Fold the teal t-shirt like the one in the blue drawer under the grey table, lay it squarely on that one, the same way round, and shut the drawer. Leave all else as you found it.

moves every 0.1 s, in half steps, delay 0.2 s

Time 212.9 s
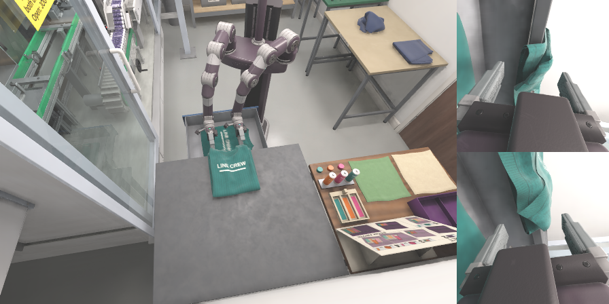C558 R470795436516509402502400491093e471727516 L519796444515509402502400491093e531727516

R507500470 L507498470
R508498471 L507498470
R508496471498502501500 L507498470498500501500
R506496472 L508498471
R505498485500500500500 L504496483
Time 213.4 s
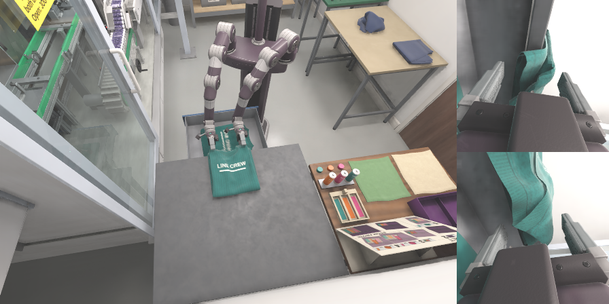C558 R472796427516508402501400493093e474732516 L521796435515508401501400492093e535730512

R502498496 L504498495
hold
hold
hold
hold
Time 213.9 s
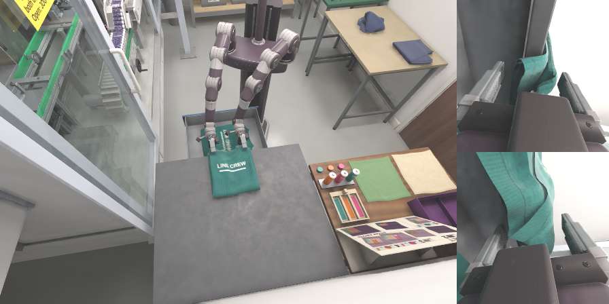C558 R472796424515507401501400493093e475733517 L521796431515507401501400493093e536731511

L499498503
hold
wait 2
R502494503500500500484 L502494503499500498483
R500490504 L503490505
R499488506 L503488505
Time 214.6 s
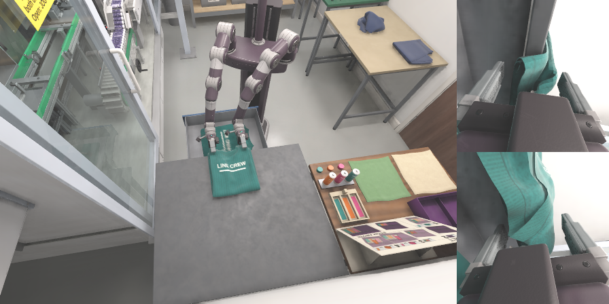C558 R472795424515507401501400493076e475733517 L521796432515507401501400493081e536731511

R499488506 L503490505
R500494504499500498500
hold
hold
hold
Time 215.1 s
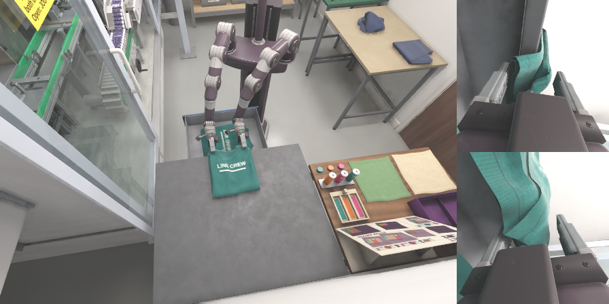C558 R472794425515507401500400493077e474731516 L521794432515507401501400493076e535729511

R503496501 L502498503
hold
R503494501
hold
hold
hold
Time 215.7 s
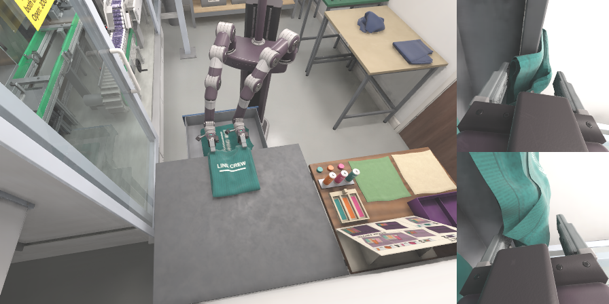C558 R472793425515507401500400493077e475730516 L521794433515507401501400493076e535729511

R502496503501500502486 L501496502500500500486
R502492506 L502492503
R502492506 L502490503
R500492504 L502492503499498503500
R500494504 L502496503
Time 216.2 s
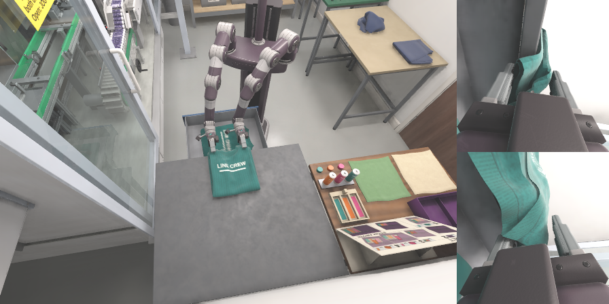C558 R472793425515507401501400493063e474728515 L521794433515507401501400493062e535727510

R501496502498502501500 L501496502500500500500
hold
R504498502500500500500
R502496503
R501496502
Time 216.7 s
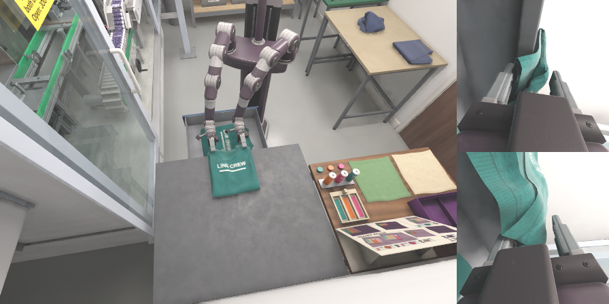C558 R472792426514507401501400493063e474728515 L521793433515507401501400493062e534727510

hold
hold
R501498502
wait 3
R500496504500500500483 L502496506500500500484
R502492506 L502494506
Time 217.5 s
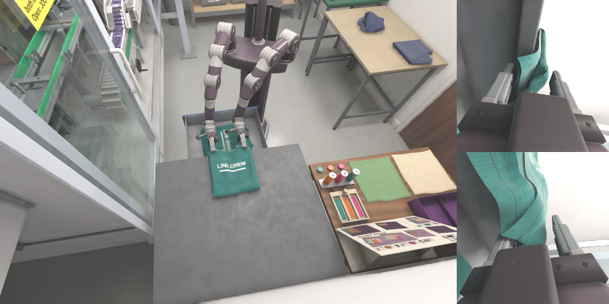C558 R472792426515507401501400493063e474728515 L521793433515507401501400493062e534727510

R502490506 L502492506
R502492506 L503492508
hold
hold
hold
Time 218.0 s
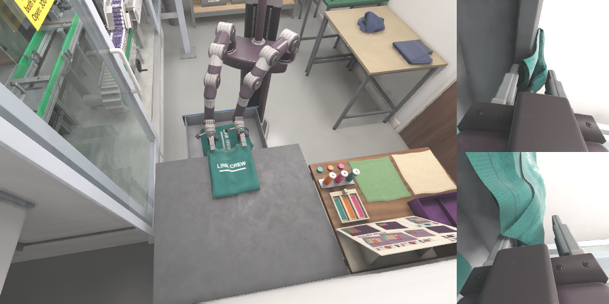C558 R472791427515507401501400493046e474725514 L521792434515507401501400493046e533725511

hold
L501498502
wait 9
R503496501500498500485 L502496499500500500490
L502496499500500500490
R502496499 L502496499500500500495
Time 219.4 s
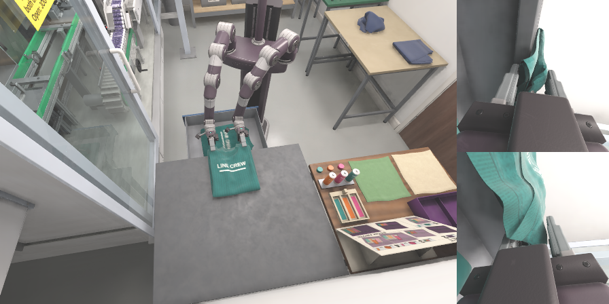C558 R472791427515507401501400493031e473726514 L521792434515507401501400493035e533725511

R502496499 L502496499
R503496501498500501500
L501496502
hold
hold
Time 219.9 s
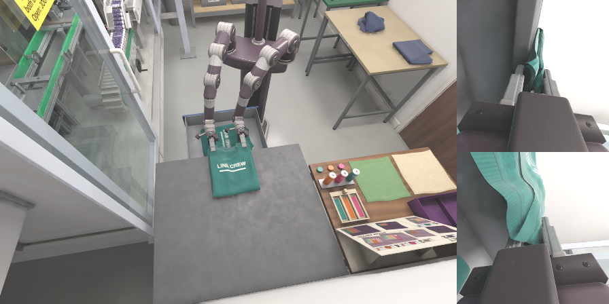C558 R472791426515507401501400493031e474726514 L521791434515507401501400493030e533724510

hold
R502498499500500500490 L503500501498500501490
R501498497500500500490 L503502498498500501490
R502498496502500499490 L503502498500500500490
R502500499502502499496 L503502498500500500496
hold
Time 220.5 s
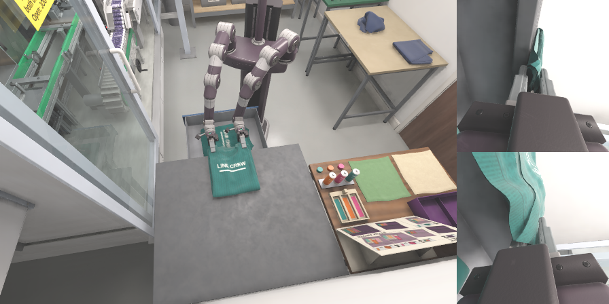C558 R472791425516507401501400493019e474726514 L521792433515507401501400493020e534725510

hold
R503496501
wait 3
R501498502500500500492 L501498502500500500491
R501498502500500500492 L501498502500500500491
R501498502500500500492 L503498501500500500492
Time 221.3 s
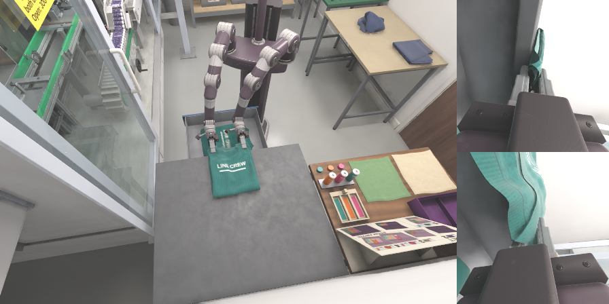C558 R472791425515507401501400493015e474726514 L521792433515507401501400494015e534726510

R504498502500500500495 L503498501500500500495
R504498502498500501495 L501498502500500500495
R501496502498500501495 L501498502500500500495
hold
hold
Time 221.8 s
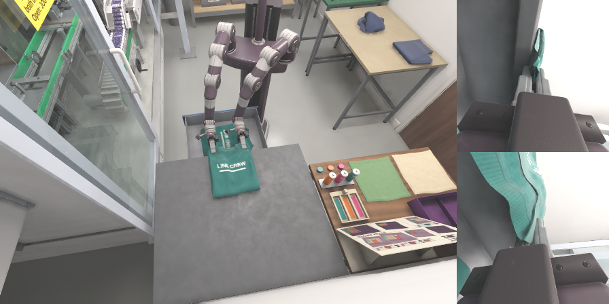C558 R472791425515507401501400493009e474727514 L521792433515506401501400494009e534726510

hold
hold
R503480501503500501500 L503478501501500502500
R503462501 L503460501504500502500
R504452500503498501500 L503454501506500501500
R504452500504498502500 L503452498504500500500
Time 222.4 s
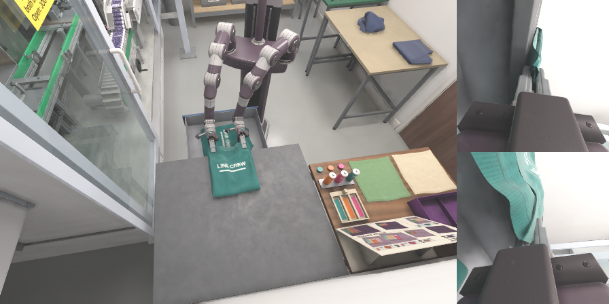C558 R472787425514508401501400492009e474721512 L521788433515508401502400492009e533720509

R503454498504498502500 L503452498504500500500
R502454496504500502500 L503454498506498501500
R502454496506500501500 L502454496506498501500
R504454495508500502500 L503454493507500500500
R503454493508498502500 L503454493508500502500
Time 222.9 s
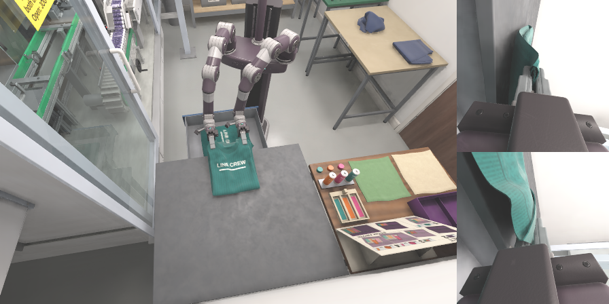C558 R472776425515513402502401488009e473706509 L521776432514512402502401488009e531704506

R503454493508498502500 L504456495508498502500
R503454493507500500500 L504454495507498500500
R503454493507500500500 L503454493507500500500
R503452493507500503500 L503454493508500502500
R503454493507500503500 L504454495508500502500
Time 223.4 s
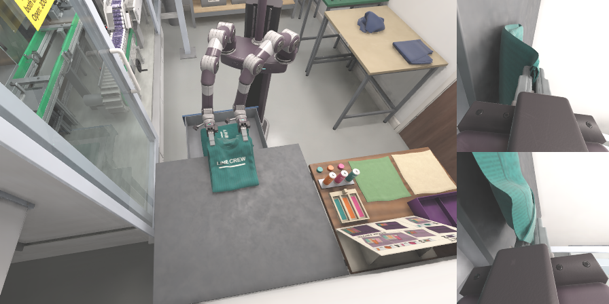C558 R472764423515520403502402480009e473690508 L522764430514520403503402481009e532689505

R504454495508500502500 L504456495508500502500
R502454496508500502500 L504456495508500502500
R502454496508500502500 L502454496507498500500
R502454499508500502500 L502454499507498500500
R503454501508500502500 L501454502508500502500
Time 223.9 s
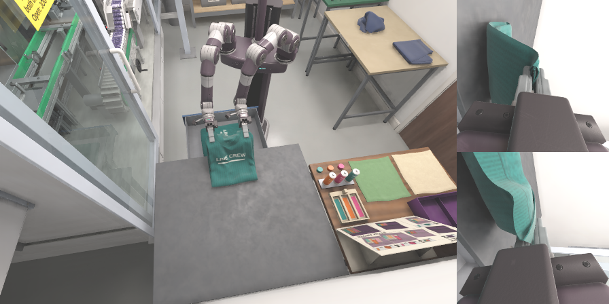C558 R473752421514527405504404473009e475676509 L522753428514527405504404473009e534674505

R503454501508498502500 L502454503508500502500
R503454501508498502500 L504454502508500502500
R501454502508500502500 L503454501508500502500
R501454502508500502500 L503454501507500500500
R501454502508500502500 L503454501507498500500
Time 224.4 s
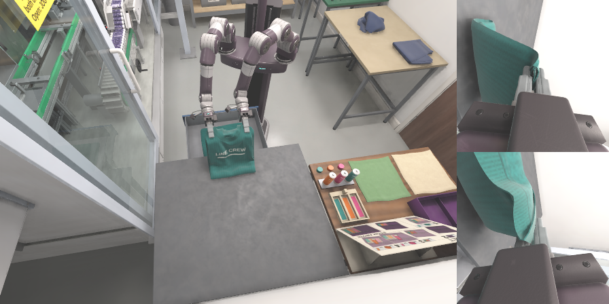C558 R473739421514535407505406466009e476663512 L522740428513535407505406466009e538661507

R502454503508500502500 L502454503508498502500
R502454506508500502500 L502454506508500502500
R500454512507500500500 L499454510508500502500
R500456514507500500500 L500456514508500502500
R501456516508500502500 L499456517507500500500
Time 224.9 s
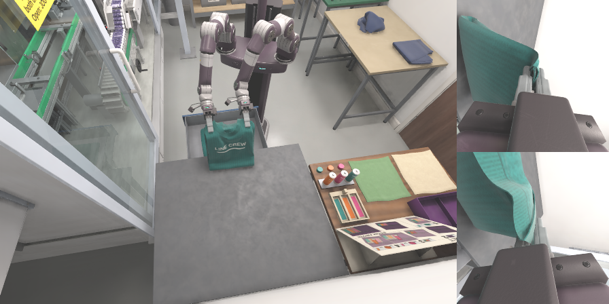C558 R472728422514540410506409460009e477652517 L522729429513541410506409460009e542649511

R501456516508500502500 L501456516507500500500
R501456516507498500500 L501458516508500502500
R498458515506498501500 L501460516
R499474510504500502500 L500474512504498500500
L500490504
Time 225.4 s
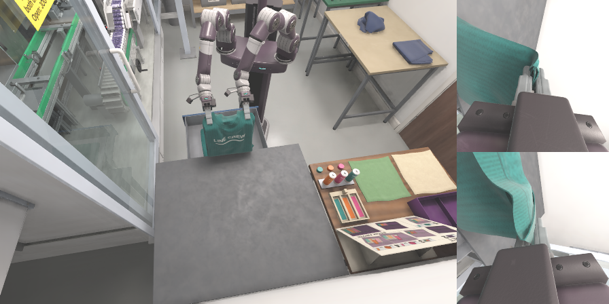C558 R472717426514546412507411454009e478641524 L522718433512546412507411454009e546639517

hold
hold
hold
hold
R503496505 L503498505
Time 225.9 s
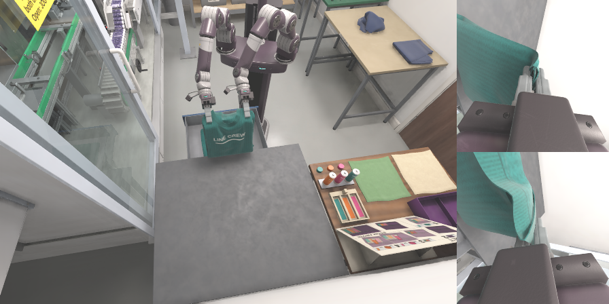C558 R472716426513547413507412454009e479641524 L521717434513547413507412453009e546638518

R503496505 L503498505
L504498502501500502500
hold
hold
hold
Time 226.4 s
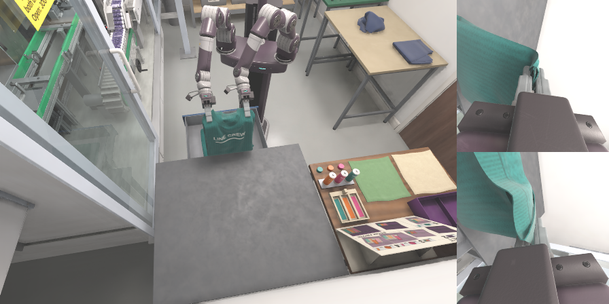C558 R472716426513547413507412454009e479640524 L522717434513547413507412453009e547638518

hold
hold
hold
L502498503
hold
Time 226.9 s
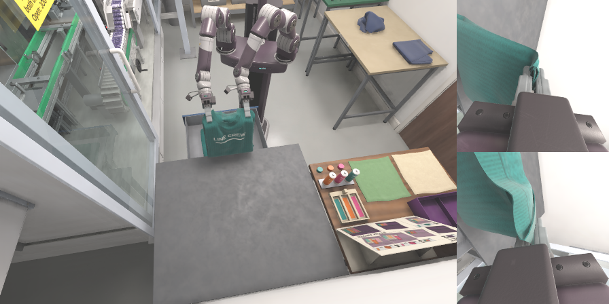C558 R472716426513547413507412454009e479640524 L522717434513547413507412453009e547638518

hold
hold
hold
hold
hold
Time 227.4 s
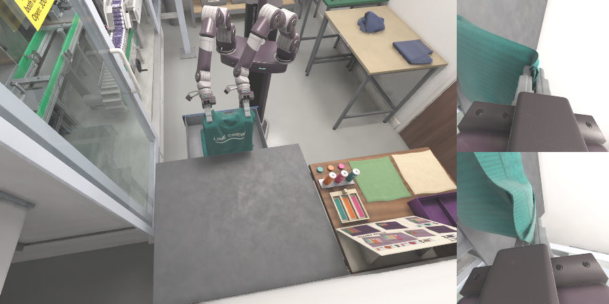C558 R472716426513547413507412454009e479640524 L522717434513547413507412453009e547638518

hold
hold
hold
hold
R497498514503508501500 L494498502500508500500
R493498526503514501500 L487498501500516500500
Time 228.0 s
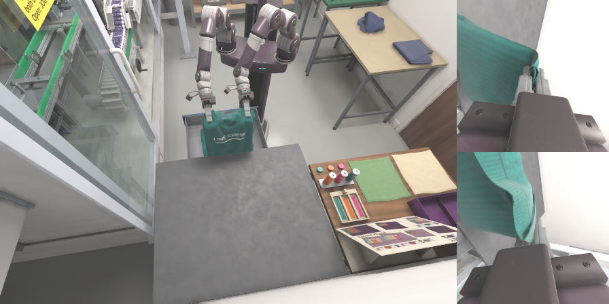C558 R472716426513547413507412454009e479640524 L522717434513547413507412453009e547638518

R492498531500518500500 L484496501500518500500
R492498531500518500500 L484496501502518499500
R492498531503518501500 L484498501502518499500
R490498530503518501500 L484500501501518502500
R490498530502518499500 L484498501501518502500
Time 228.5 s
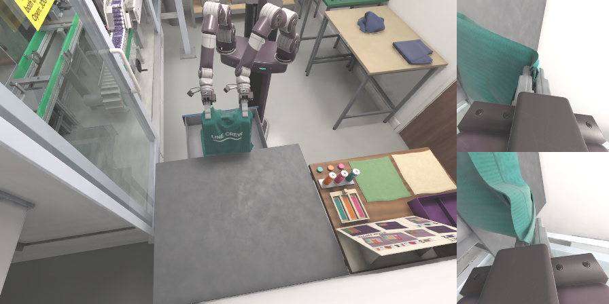C558 R469716433501547412501412453009e482637529 L517717434501548412500412452009e549637518

R490500530502518499500 L483498504502518499500
R490498530501518502500 L483498504502518499500
R490498533501518502500 L483498504500520500500
R492496531502518499500 L484496501500520500500
R490498530502518499500 L485498502502518499500
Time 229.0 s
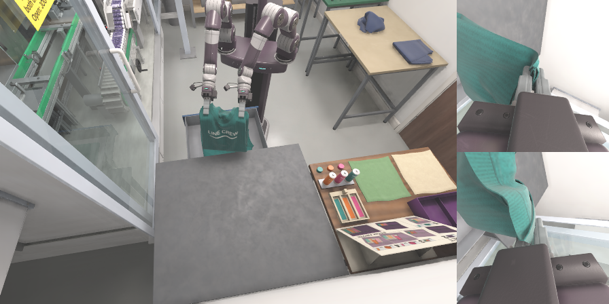C558 R466716441487548413493412452009e485634533 L512717434487548413492412452009e551636518

R490498530502520499500 L483498504502518499500
R490498530500520500500 L482498502501518502500
R492498531501518502500 L484496501500518500500
R492498531503518501500 L485496502500518500500
R490498533502518499500 L483498504502520499500
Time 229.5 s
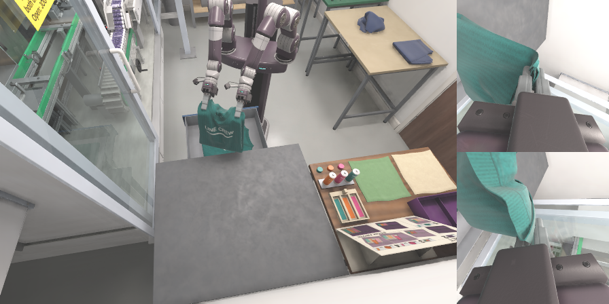C558 R463716450471549418484413454009e488631536 L507717433471549418484413454009e553637517

R490498533502518499500 L483498504502520499500
R490498530500518500500 L483498504500518500500
R490498530500520500500 L483498504500518500500
R490498533500520500500 L483498504500518500500
R490498533502518499500 L484496505502518499500
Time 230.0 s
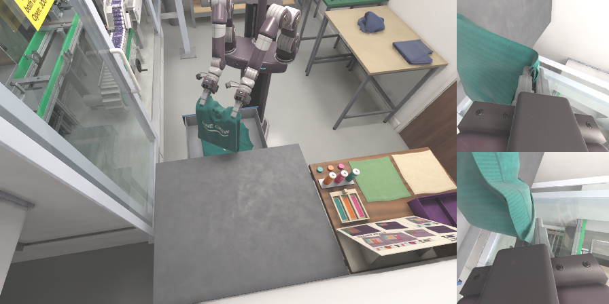C558 R461716457459550423477413456009e490629539 L502717434459549423477413456009e555637516

R492498531502518499500 L482496505502520499500
R492498529500520500500 L479498504500520500500
R493500526500520500500 L475502506500518500500
R492502521500518500500 L471502507500518500500
R492502521500518500500 L467502507499520498500
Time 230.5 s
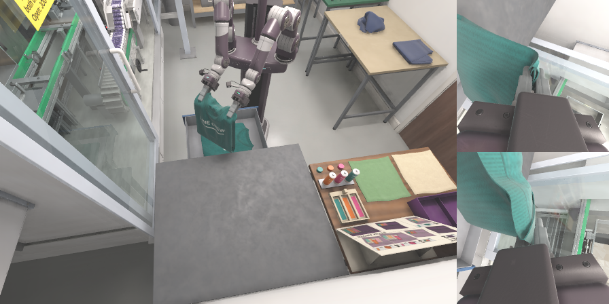C558 R458716465447550432469414460009e492628540 L497717434447550432470413460009e556639514

R493502523500518500500 L469502508500518500500
R496502517 L483500506500510500500
R500500507500504500500
L500498504
hold
